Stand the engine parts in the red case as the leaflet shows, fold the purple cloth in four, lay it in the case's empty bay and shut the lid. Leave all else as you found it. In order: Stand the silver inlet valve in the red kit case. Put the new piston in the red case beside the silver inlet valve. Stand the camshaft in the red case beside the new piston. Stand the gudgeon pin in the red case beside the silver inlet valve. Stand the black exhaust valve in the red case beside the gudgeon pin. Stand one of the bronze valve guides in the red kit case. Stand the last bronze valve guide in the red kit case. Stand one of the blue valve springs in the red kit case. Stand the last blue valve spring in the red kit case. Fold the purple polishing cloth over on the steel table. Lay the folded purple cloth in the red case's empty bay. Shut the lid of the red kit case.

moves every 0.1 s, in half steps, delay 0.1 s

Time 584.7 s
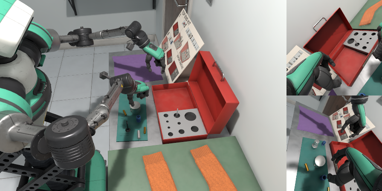C545 R487677425500600500554500584041t515519624i524575626m506575625r490540567l479539559e453605325 L509667466503600497405504530028t515483625i515423626m506457574r490459565l479461560e415648515

hold
R498500500
R498500500
hold
hold
R498500502500498500500t500502500i500496500m500497500
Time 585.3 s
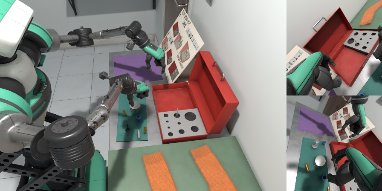C545 R486677425500600500554500584041t515519624i524575626m506575625r490540567l479539559e453605325 L509667466503600497405504530028t515483625i515423626m506457574r490460566l479461560e415648515

Rt500505500i500494500m500495500
Ri500494500
Rt500504500i500494500m500495500
Rt500503500i500494500m500495500
Rt500503500i500494500m500495500
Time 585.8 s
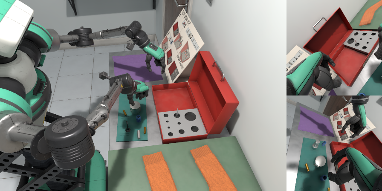C545 R486677425500600500553500585030t515524624i524567626m506569625r490540567l479539559e453605325 L509667466503600497405504530028t515483625i515423626m506457574r490460566l479461560e415648515

Rt500503500i500494500m500495500
Rt499503500i500494500m500495500
Rt499504500i500494500m500495500
Rt500504500i500494500m500495500
Rt500504500i500494500m500495500
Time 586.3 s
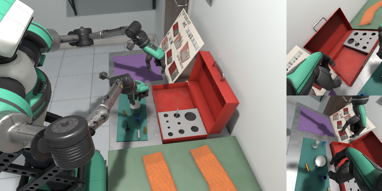C545 R486677425500600500553500585016t515528624i524558626m506561625r490540567l479539559e453605325 L509667466503600497405504530028t515483625i515423626m506457574r490460566l479461560e415648515

Rt500504500i500493499m500495500
Rt500504500m500495500
Rt500504500m500495500
Rt500504500i500499500m500495500
Rt500505500
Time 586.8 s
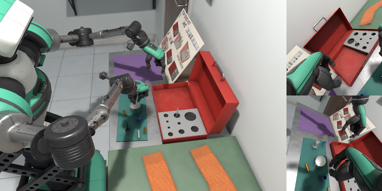C545 R486677425500600500553500585003t515534624i524551625m506554626r490540567l479539559e453605325 L509667466503600497405504530028t515483625i515423626m506457574r490460566l479461560e415648515

Rt500505500
Rt500505500m500499500
Rt500505500
Rt500503500
Rt500505498i499497499m500497498r500500499
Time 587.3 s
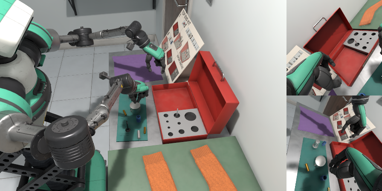C545 R486677425500600500553500585000t515540625i524551625m506551626r490540567l479539559e453605325 L509667466503600497405504530028t515483625i515423626m506457574r490460566l479461560e415648515

Ri499498499m500498498
R500498500t500495500i501506501m501507500
R500496500t500483501i501515502m501520502
Rt500477501i502522501m500524502
R500490500i500515500m500518500
R500478500i499512499
R498468500e494476499
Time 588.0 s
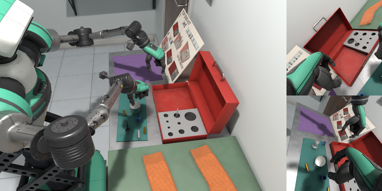C545 R486676425500600500553500585035t515521625i525569626m506573626r490540566l479539559e453605325 L509667466503600497405504530028t515483625i515423626m506457574r490460566l479461560e415648515

R498464500e490470499
R498468500
R500482500
hold
hold
